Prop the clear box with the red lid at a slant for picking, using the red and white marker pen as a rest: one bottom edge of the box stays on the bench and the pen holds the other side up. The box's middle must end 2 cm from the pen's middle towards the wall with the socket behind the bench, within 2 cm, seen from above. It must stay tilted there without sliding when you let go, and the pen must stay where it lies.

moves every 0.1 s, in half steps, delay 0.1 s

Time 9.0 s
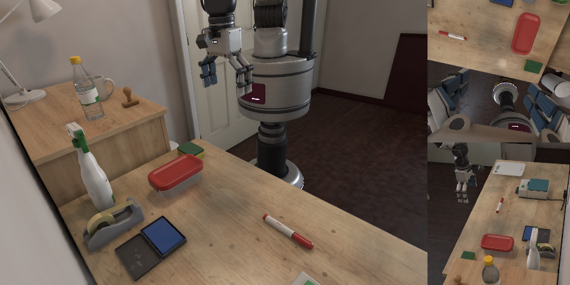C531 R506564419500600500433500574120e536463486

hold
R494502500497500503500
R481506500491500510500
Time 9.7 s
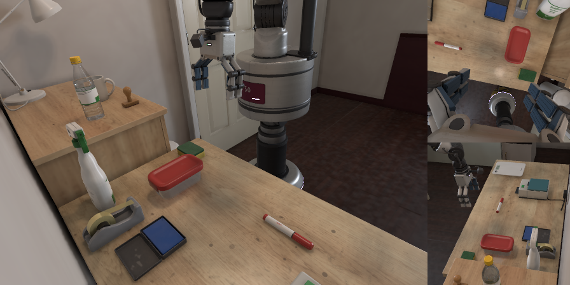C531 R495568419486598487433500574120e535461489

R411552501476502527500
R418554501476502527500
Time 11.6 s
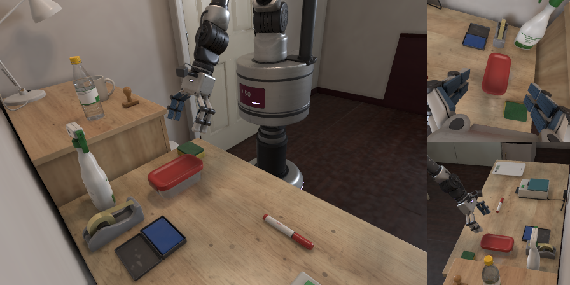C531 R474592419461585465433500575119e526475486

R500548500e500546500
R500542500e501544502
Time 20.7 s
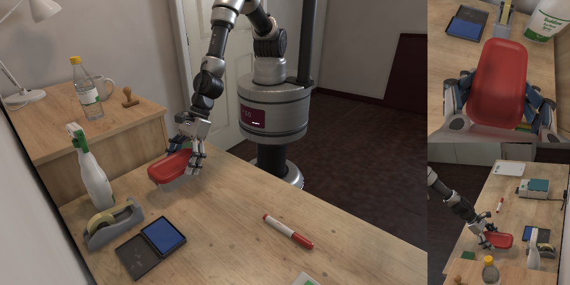C531 R467616413459583462433500574096e523501483

R500472500
hold
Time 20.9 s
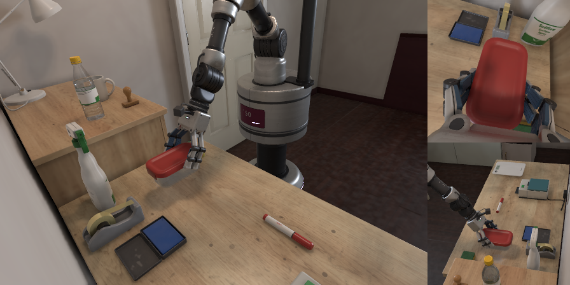C531 R467613413459583463433500574096e524499484

R500496500
hold
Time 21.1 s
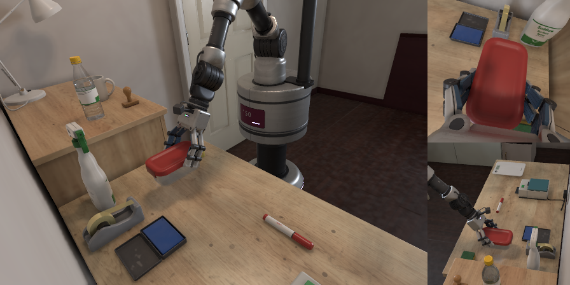C531 R467613413459583463433500574096e524499484

hold
R501498497
R509498490
R521498482
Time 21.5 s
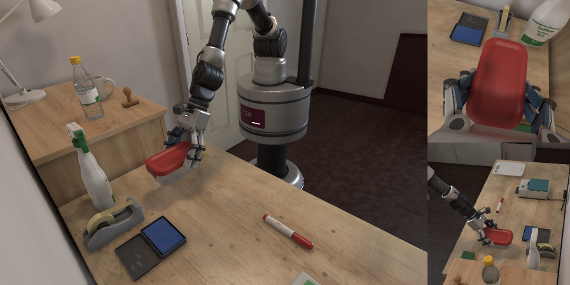C531 R467612412459583463433500574096e524499484

R543498464501502497500
R560498448503502497500
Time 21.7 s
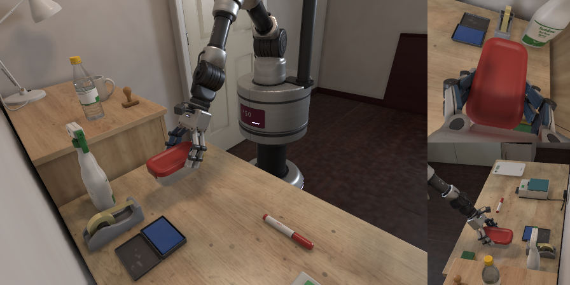C531 R470612410459583463433500574096e526499482

R575498436504502494500
R584498429504500494500
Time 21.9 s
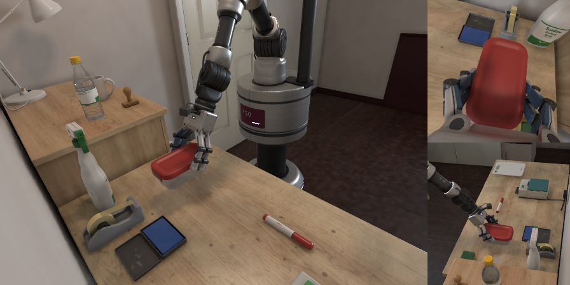C531 R476612405459584464434500575096e530501479

R587498426504500494500
R587500426504500494500
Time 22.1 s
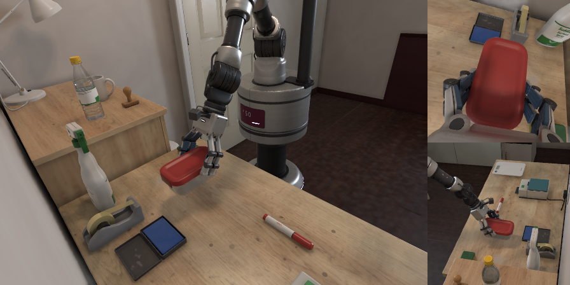C531 R485612398461586466434500575096e534503475

R587500426504502494500
R587500426504502492500
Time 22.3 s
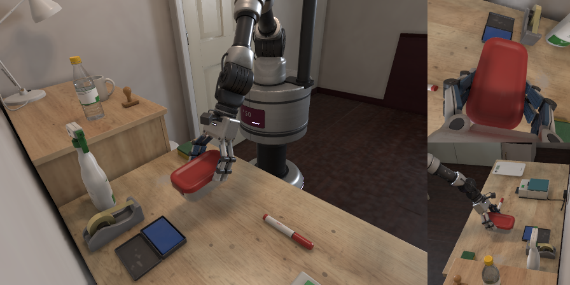C531 R493612390463587468434500575096e538506471

R587500426504502492500
R588502424504502492500
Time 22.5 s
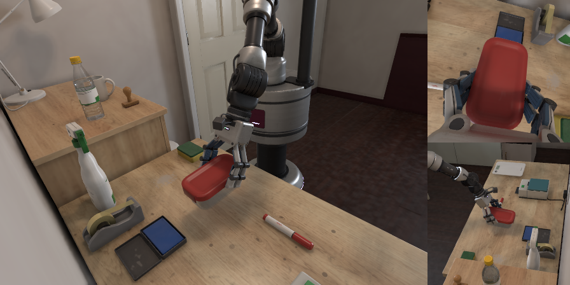C531 R502612383465588470435500576096e542510467

R587502426504502494500
R587502426504500494500
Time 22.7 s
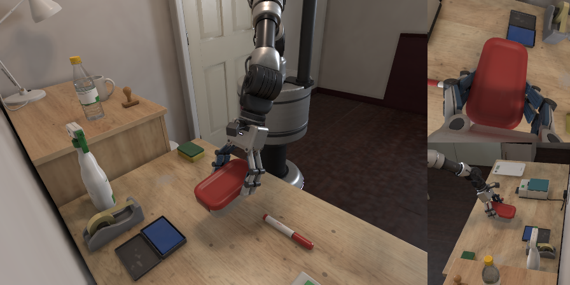C531 R510612376466590472436500577096e546516463

R585504427502500495500
R583506427502502495500
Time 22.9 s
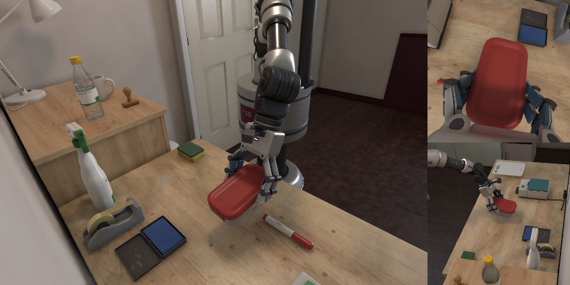C531 R519612368468591474436500577096e550523459

R573506435
R562506445501500497500
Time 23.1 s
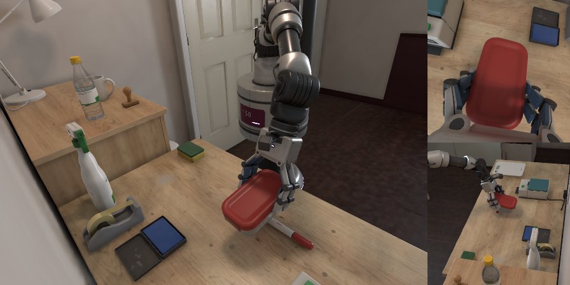C531 R527613362469592475437500578096e554532455

R541504461
R527504474
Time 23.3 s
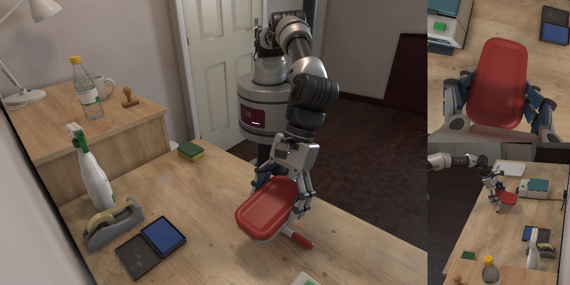C531 R533614357470592476437499577096e556541452

hold
hold
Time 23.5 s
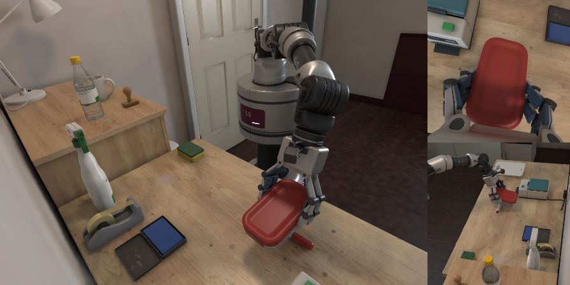C531 R535614355470592476437500577096e557545452

R500498500
hold
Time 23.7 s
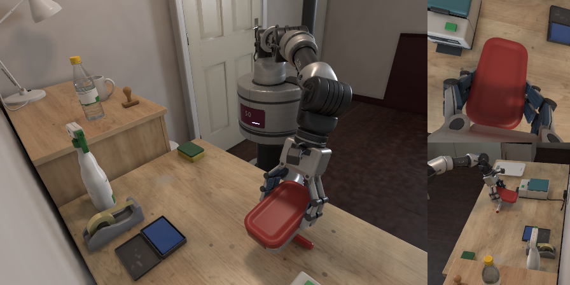C531 R535614354470592475437500577096e557545452

hold
hold
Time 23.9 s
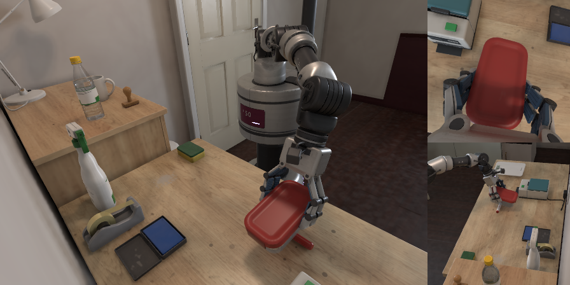C531 R535614355470592475437500577096e557544452

R500512500
R500524500502502499500
R500530500
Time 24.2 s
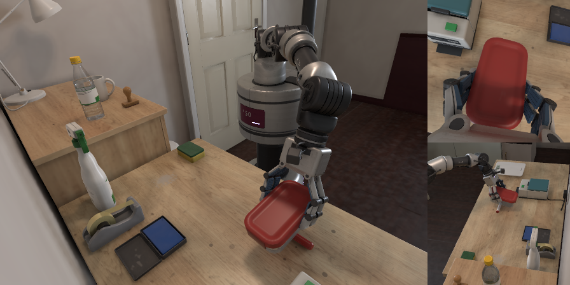C531 R535616355470592475437500577096e557547451

R501524497
R502516499
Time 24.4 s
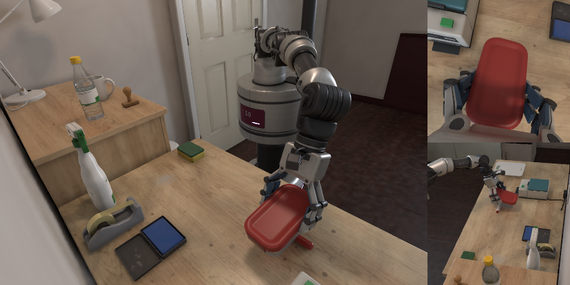C531 R535619355470593477437499578096e557550451

R500510500
R500506500
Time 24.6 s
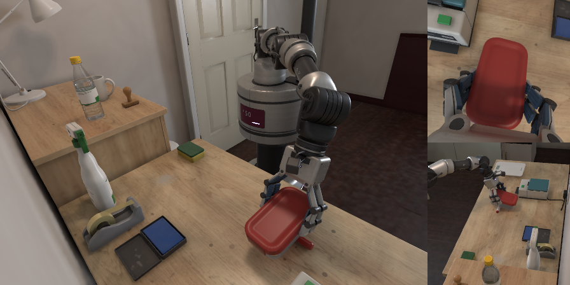C531 R535620354470592476437500578096e557550451

hold
hold
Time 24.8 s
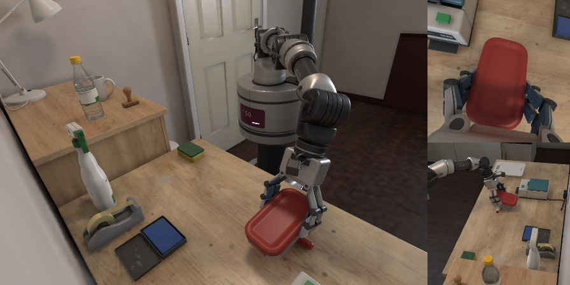C531 R535621354470592476437500578096e557550451

R500500500500500500523
hold
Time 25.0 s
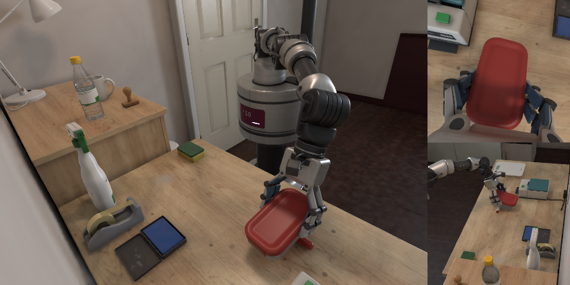C531 R535621354470592476437500578096e557550451

hold
hold
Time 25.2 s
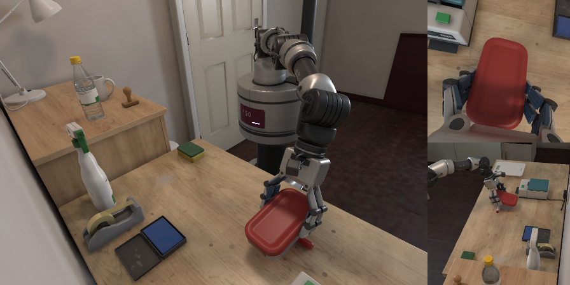C531 R535621354470592476437500578103e557550451

hold
hold
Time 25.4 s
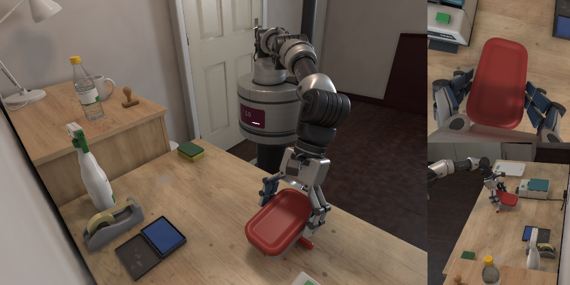C531 R535621354470592476437500578117e557550451

R500498500
R503490503
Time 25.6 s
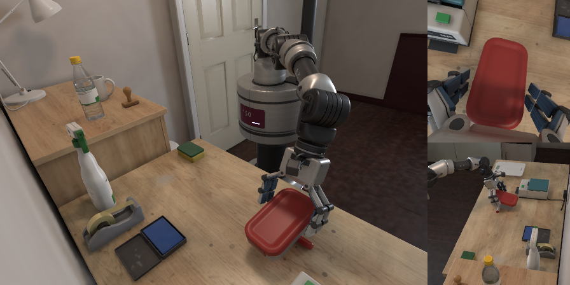C531 R535621354470592476437500578119e557550451

R508476506
R515454514
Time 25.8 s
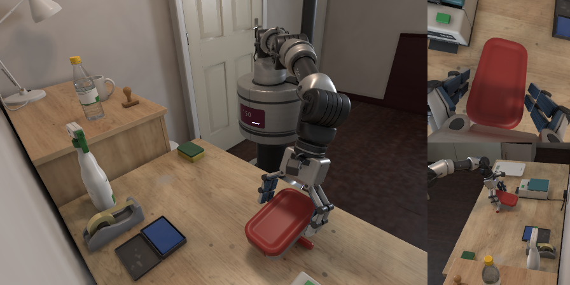C531 R535620355470592476437499578119e557547451

R521434518
R523418530
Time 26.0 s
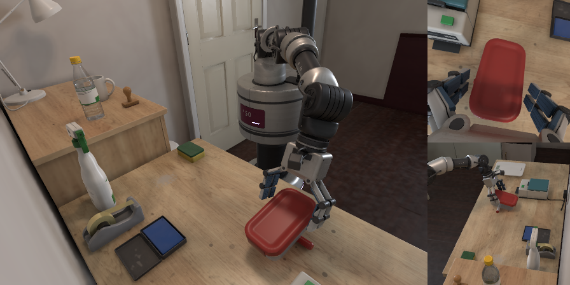C531 R537615356470592476437500578119e558539453

R522412539
R515422545
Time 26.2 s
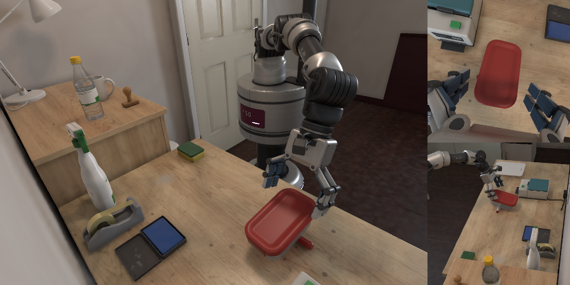C531 R539606359470592476437500578119e559528456

R509438545
R504460537
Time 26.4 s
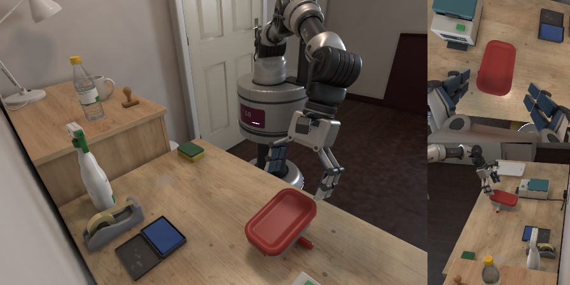C531 R541599364470592476437500578119e560519460

R502474525
hold
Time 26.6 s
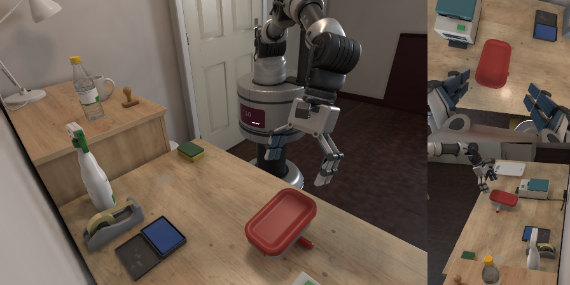C531 R541595367470592476437500578119e560515462

R499496504
hold
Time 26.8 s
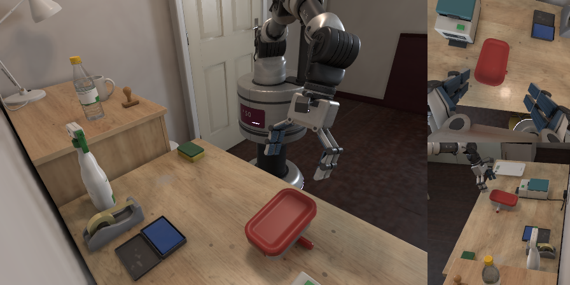C531 R541594368470592476437500578119e560514463

hold
hold
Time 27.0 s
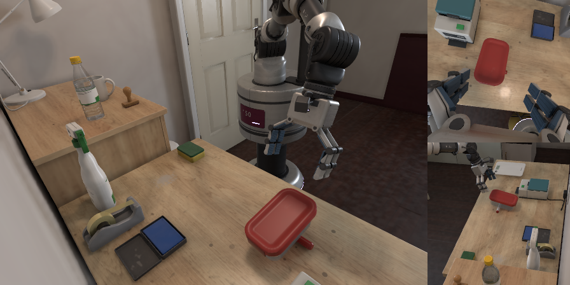C531 R541594368470592476437500578119e560514463

hold
hold
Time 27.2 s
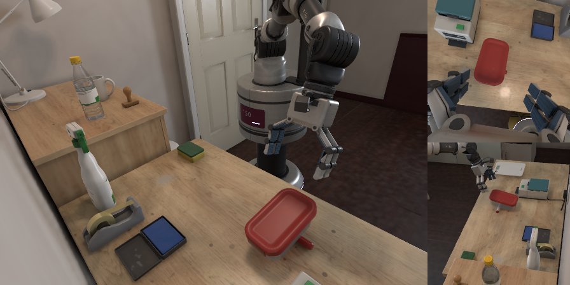C531 R541594368470592476437500578119e560514463

hold
hold
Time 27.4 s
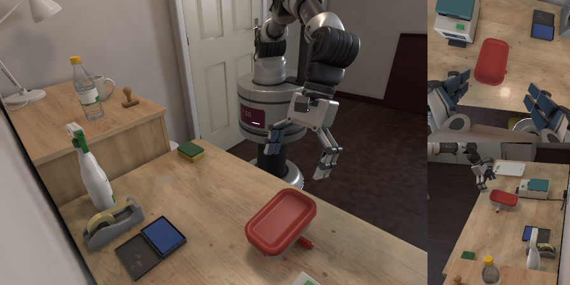C531 R541594368470592476437500578119e560514463

hold
hold
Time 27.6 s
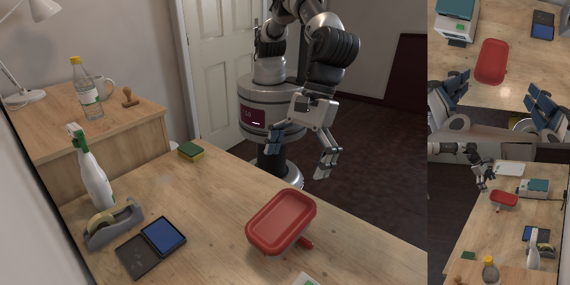C531 R541594368470592476437500578119e560514463

hold
hold
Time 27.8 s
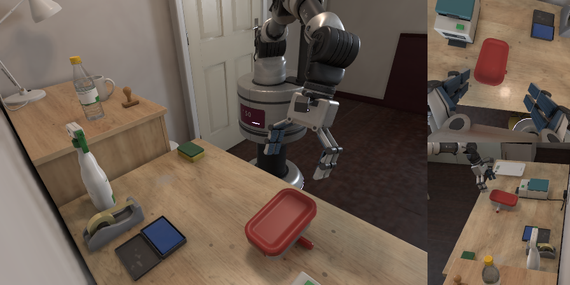C531 R541594368470592476437500578119e560514463

done
